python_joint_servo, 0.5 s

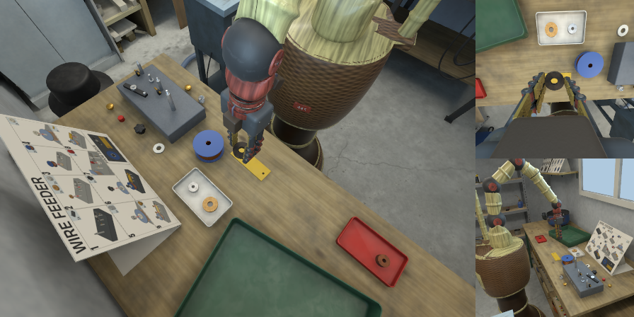R joints 11 6 39 102 -2 33 9, 494 -96 947, 0 -2 -100, -31 -95 2, 43. Torso joints 268. Camera 748 3 1438, -40 -17 -90, -43 90 2
arm.servo_j([0.195, 0.099, 0.684, 1.783, -0.032, 0.571, 0.150])
arm.gripper.move(0.043)
torso.move(0.268)

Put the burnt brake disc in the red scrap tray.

arm.servo_j([-0.120, 0.188, 0.698, 1.714, -0.009, 0.533, 0.445])
arm.gripper.move(0.039)
